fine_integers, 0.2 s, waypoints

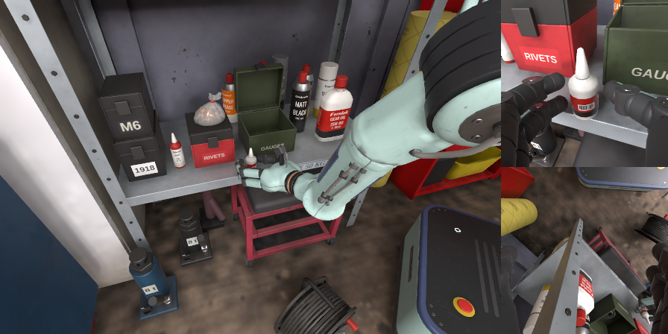R 409 -189 341, 0 0 -100, 0 100 0, 152, tips 0 -92 177, 15 90 178, -15 90 178. L 807 115 35, 86 -40 -31, -42 -91 0, 43, tips 0 34 177, 15 -32 178, -15 -32 178. Camera 527 628 523, 37 -66 -65, -88 -48 -1
40863,-18914,34122,1,-31415,1,15230,0,-9175,17672,1517,9013,17823,-1517,9012,17823,80710,11548,3453,22995,-5103,16707,4325,0,3376,17679,1517,-3199,17819,-1517,-3199,17819

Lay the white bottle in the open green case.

40853,-18918,34135,1,-31415,0,15230,0,-9174,17672,1517,9011,17824,-1517,9011,17824,80694,11568,3447,22999,-5102,16708,3534,0,2926,17679,1517,-2749,17819,-1517,-2749,17819
